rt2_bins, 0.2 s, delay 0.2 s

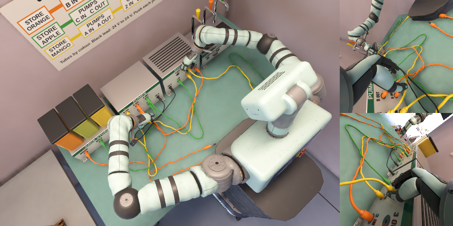R 560 -57 122, 8 0 -100, 9 100 1, 17, tips 17 25 104, 18 54 105, 6 55 105. L 453 293 148, 11 0 -99, 1 100 0, 39, tips 13 -13 104, 17 -65 106, 4 -65 106. Base. Camera 49 362 1104, 36 -17 -92, -64 -76 -10

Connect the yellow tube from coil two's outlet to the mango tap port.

0 117 122 130 128 127 153 195 128 128 128 128 128 128 128 128 128 128 128 128 128 128 128 131 128 128 128 128 128 128 128 128 128 128 128 128
